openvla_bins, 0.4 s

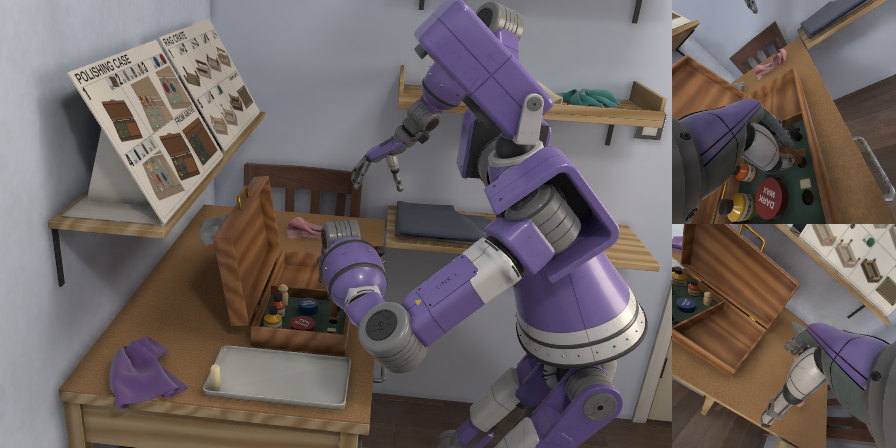R 113 -102 1760, -5 92 39, -100 -7 3, 96, tips 15 -12 123, 21 106 124, 4 106 125, -13 107 122. L -1 164 1493, -5 92 39, 16 39 -91, 10, tips 15 -32 124, 23 -55 125, 6 -60 125, -10 -42 57. Base. Camera 826, 5 -92 -39

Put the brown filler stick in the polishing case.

128 128 128 128 128 128 255 128 128 128 128 128 128 128 128 128 128 128 128 128 133 130 128 128 128 0 128 128 128 128 128 128 128 128 128 128 128 128 128 128 128
